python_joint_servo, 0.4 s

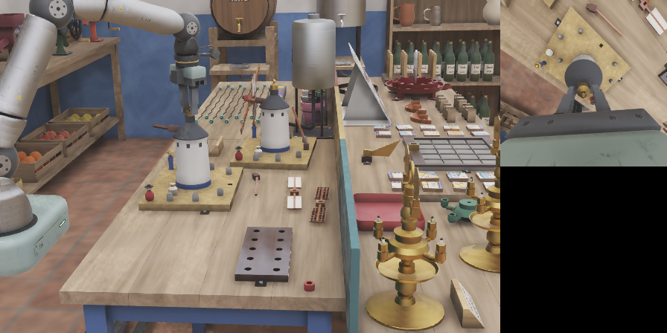R joints -45 23 -4 84 2 73 -5, 442 357 240, -1 0 -100, 71 -71 0, 34. Torso joints 451. Base. Camera 795 -1416 647, -10 95 -31, 99 10 -3
arm.servo_j([-0.780, 0.407, -0.076, 1.470, 0.034, 1.272, -0.083])
arm.gripper.move(0.034)
torso.move(0.451)
base.move(0.000, 0.000, 0.000)

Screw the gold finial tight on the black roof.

arm.servo_j([-0.687, 0.400, 0.050, 1.477, -0.017, 1.265, -0.894])
